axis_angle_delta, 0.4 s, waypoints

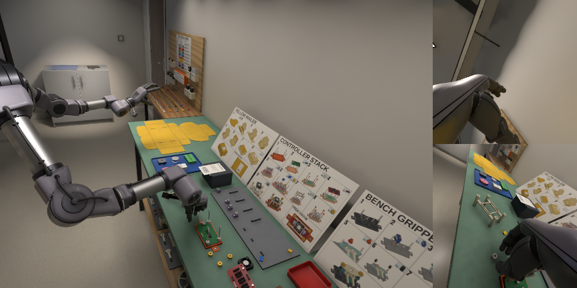R 462 -491 38, 0 0 -100, 88 48 0, 19, tips 15 30 124, 22 64 125, 5 64 125, -11 40 66, -27 38 59. L 817 217 288, 97 4 -23, -23 26 -94, 96, tips 15 12 123, 26 -105 124, 5 -106 125, -16 -106 122, -40 -102 103. Base. Camera -76 -1029 727, 69 57 -44, 66 -75 7

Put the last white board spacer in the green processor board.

right position: -0.3 0.9 -1.9; rotation: -0.98 0.19 -0.04 0.1; gripper: 1.9; thumb: 0.0 0.1 0.0; index: 0.0 -0.1 0.0; middle: 0.0 -0.1 0.0; ring: 0.0 0.0 0.0; little: 0.0 0.0 0.0
left position: 0.0 0.0 0.0; thumb: 0.0 0.0 0.0; index: 0.0 0.0 0.0; middle: 0.0 0.0 0.0
base: 0.0 0.0 0.0
